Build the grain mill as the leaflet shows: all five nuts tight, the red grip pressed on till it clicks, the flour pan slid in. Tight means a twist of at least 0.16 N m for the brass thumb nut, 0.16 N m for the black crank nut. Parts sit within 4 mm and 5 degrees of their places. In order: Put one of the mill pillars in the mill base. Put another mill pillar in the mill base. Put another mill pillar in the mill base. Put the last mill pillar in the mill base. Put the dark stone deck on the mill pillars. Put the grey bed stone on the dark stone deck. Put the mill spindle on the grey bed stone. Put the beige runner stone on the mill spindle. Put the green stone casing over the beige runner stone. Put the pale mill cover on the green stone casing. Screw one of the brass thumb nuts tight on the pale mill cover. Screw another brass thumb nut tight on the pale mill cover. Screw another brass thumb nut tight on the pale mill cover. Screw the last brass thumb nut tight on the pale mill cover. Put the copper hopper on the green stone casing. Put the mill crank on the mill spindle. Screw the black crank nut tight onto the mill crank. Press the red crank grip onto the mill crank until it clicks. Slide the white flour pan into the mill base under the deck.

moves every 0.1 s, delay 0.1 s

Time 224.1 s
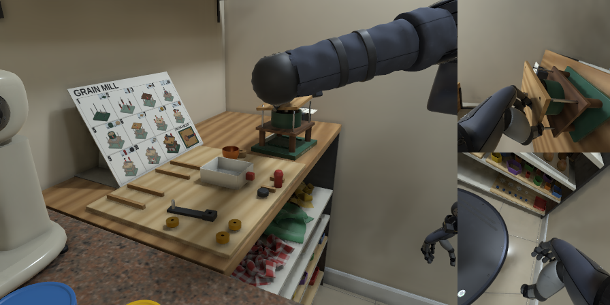C521 R694704498524593472440537571060t515509625i521584626m504585625r488585622l472587609e716577472 L540559517460581543441513421019t516475624i514428625m506455563r490457556l478458551e520520402

hold
L501509499
L501509499498499501500
L501509500
L501509501497501501500
L501509500497502501500
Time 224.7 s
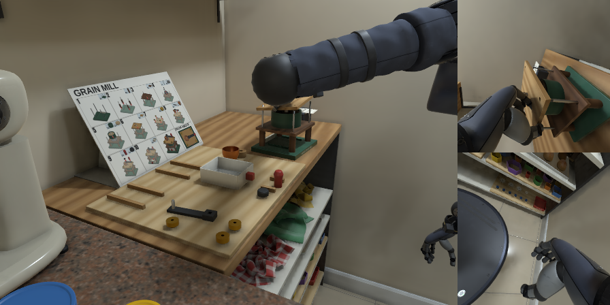C521 R694704498524593472440537571060t515509625i521584626m504585625r488585622l472587609e716577472 L540559517460581543442513420019t515475624i514428625m506455563r490457556l478458551e521521402

L500509499498502500500
hold
L500509499497500501500
L500509500497499501500
